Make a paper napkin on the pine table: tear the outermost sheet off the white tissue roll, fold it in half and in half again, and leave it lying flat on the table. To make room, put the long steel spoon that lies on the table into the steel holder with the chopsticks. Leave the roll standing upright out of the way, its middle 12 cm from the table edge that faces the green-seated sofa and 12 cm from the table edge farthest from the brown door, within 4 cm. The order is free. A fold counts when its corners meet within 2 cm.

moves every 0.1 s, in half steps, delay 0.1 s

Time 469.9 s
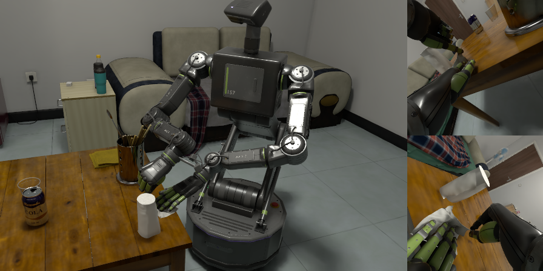C524 R453672499460592505446481418000t513538626i517550625m507545563r490543556l478541551e452638585 L479696513477596483576528558029t555396574i526357597m504346601r482355598l460377585e582633522

Lr500501500
R502498503 Lr500500499
Lm501511511
hold
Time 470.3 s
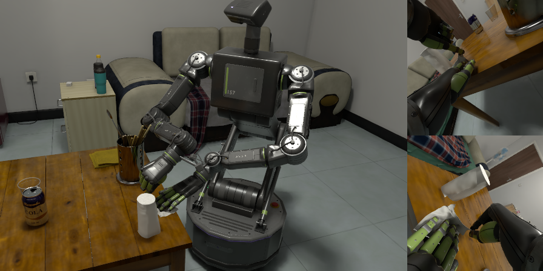C524 R454672500460592505446481418000t513538626i517550625m507545563r490543556l478541551e452639586 L479696513477596483576528558029t555396574i526357597m504347601r482356598l460377585e581633522

Lr500499500
hold
hold
hold
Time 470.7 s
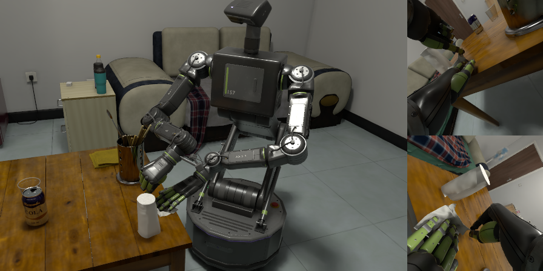C524 R454672500460592505446481418000t513538626i517550625m507545563r490543556l478541551e452639586 L479696513477596483576528558029t555396574i526357597m504346601r482355597l460377585e581633522

Lm501511512
hold
R502498503 Lm501512512
R504500507
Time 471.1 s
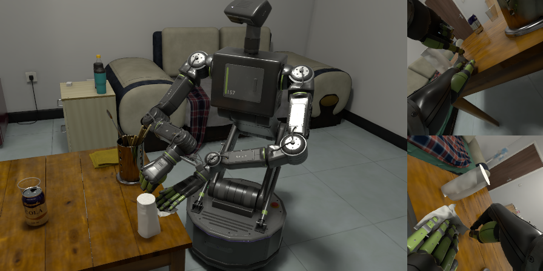C524 R454672500460592505446481418000t513538626i517550625m507545563r490543556l478541551e452639586 L480696513477596483576528558029t555396574i526357597m504346602r482355598l460377585e582633522

R506502510
R508504514498500501500 Lm501510510
R509508515 Lm501511510
R508510516497500502500 L504508502
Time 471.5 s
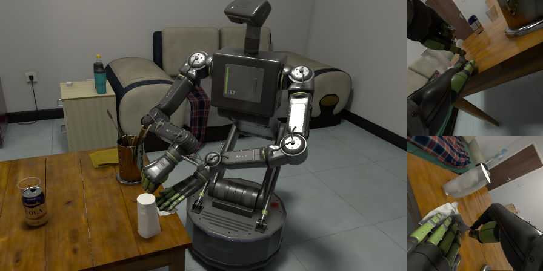C524 R455673502460592504446480418000t513538626i517550625m507545563r490543556l478541551e452640587 L479696513477596483576529558029t555396574i526357597m504347602r482355598l460377585e582633522

R507508515
R507508512 L504506502
R504504507
R502502503498500501500
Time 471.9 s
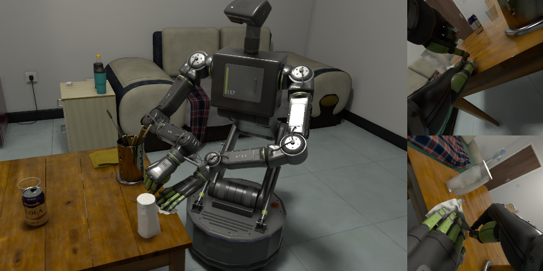C524 R457675505459591503446479419000t513538626i517550625m507545563r490543556l478541551e452642590 L479696513477596483576528558029t555396574i526357597m504347602r482355598l460377585e582633522

hold
hold
R503498501
Rt502512496i501493497m500500501r500499501l500500501 Lm501510511
Rt502502499i500503500m500499506r500499502
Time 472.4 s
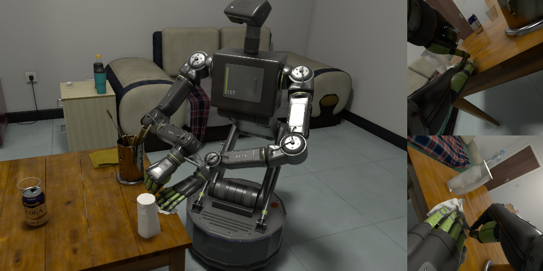C524 R457676505459591502446478419000t513538626i517550625m507545563r490543556l478541551e452642590 L479696513478596483576528558029t555396574i526357597m504347602r482355598l460377585e581633522

Rt502493499i499513500m500499509r500497506l501498505
Rt502491499i498518501m500501507r500498506l500498504 Lm501509509
Rt501491499i498517500m500500506l500499503
Ri499506500m500500502r500500502l500500502
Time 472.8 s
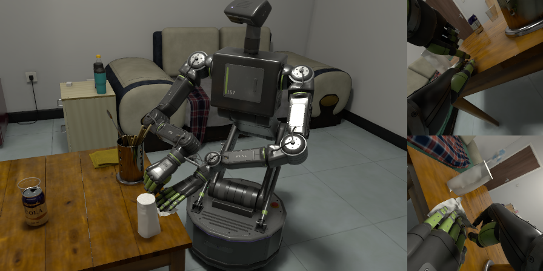C524 R457676505459591503446478419008t515531625i516563626m507545571r490540562l478540556e452642590 L479696513477596483576528558029t555396574i526357597m504347603r482355598l460377585e582633522

Rm500499501r500500502
Rm500499501r500500502l501500502
Rr500500502 Lm501509509
Rr500500502l500500502
Lm501510509
hold
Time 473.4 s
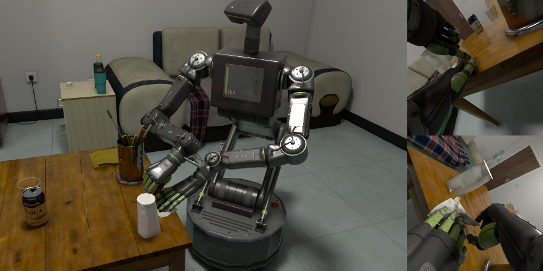C524 R457676505459591503446478419012t515528624i515566626m507543574r490540565l479540558e452642590 L480696513477596483576528558029t555396574i526357597m504346602r482355598l460377585e582633522

R501494502
R501490502
R503480501e493492493
R504472500e494488490
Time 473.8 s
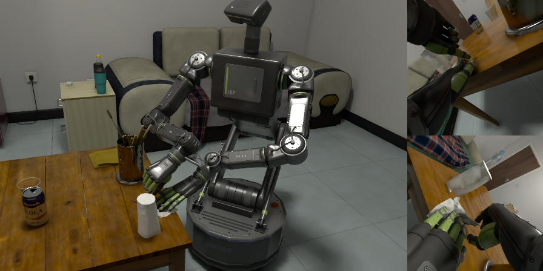C524 R457675505459591503446478419012t515528624i515566626m507543574r490540566l478540559e452642590 L479696513478596483576528558029t555396574i526357597m504347602r482355598l460377585e581633522

R507466496499500498500
R510464489497500495500
R512466478491502489500
R512470467485502483500
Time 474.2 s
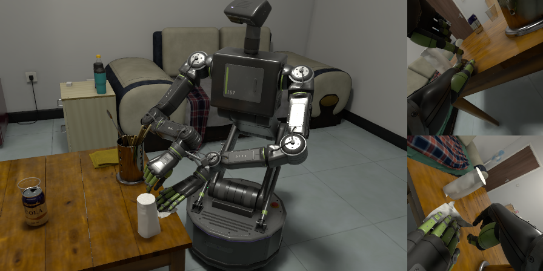C524 R458668504461592501446478419012t515528624i515566626m507543574r490540566l478540559e451640588 L479696513478596483576528558029t555396574i526357597m505347602r482355598l460377585e581633522

R512478459483500480500
R511484460483500480500 Lm500509510
R509488469486500485500
R506490480492500491500
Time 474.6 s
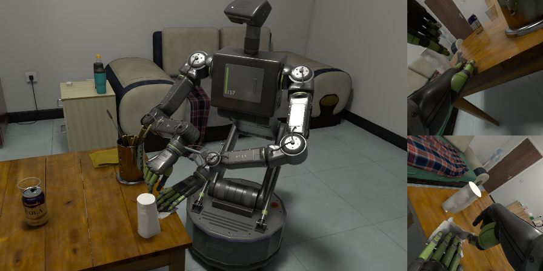C524 R461664495474596491442476422012t515528624i515566626m507543574r490540566l478540559e453639585 L479696513478596483576528558029t555396574i526357597m504347602r482355598l460377585e581633522

R503494489494500494500
hold
R501498502
hold
